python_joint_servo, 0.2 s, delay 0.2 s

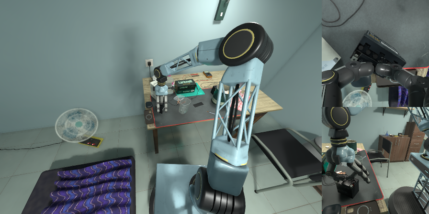R joints 13 38 45 103 -31 54 -141, 669 227 845, -2 2 -100, -99 -11 2, 2, tips 0 -15 158, 30 113 167, 0 10 160, -30 113 166. Torso joints 348. Base. Head 2 48. Camera 19 206 1498, 67 2 -74, 3 -100 0
arm.servo_j([0.232, 0.657, 0.792, 1.792, -0.534, 0.941, -2.467])
arm.gripper.move(0.002)
arm.move_thumb(0.000, -0.015, 0.158)
arm.move_index(0.030, 0.113, 0.167)
arm.move_middle(0.000, 0.010, 0.160)
arm.move_ring(-0.030, 0.113, 0.166)
torso.move(0.348)
base.move(0.000, 0.000, 0.000)
head.move(0.034, 0.839)

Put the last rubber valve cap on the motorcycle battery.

arm.servo_j([0.190, 0.645, 0.768, 1.784, -0.563, 0.972, -2.438])
arm.gripper.move(0.000)
arm.move_thumb(0.000, -0.013, 0.157)
arm.move_index(0.030, 0.109, 0.168)
arm.move_middle(0.000, 0.008, 0.159)
arm.move_ring(-0.030, 0.109, 0.169)
head.move(0.035, 0.839)
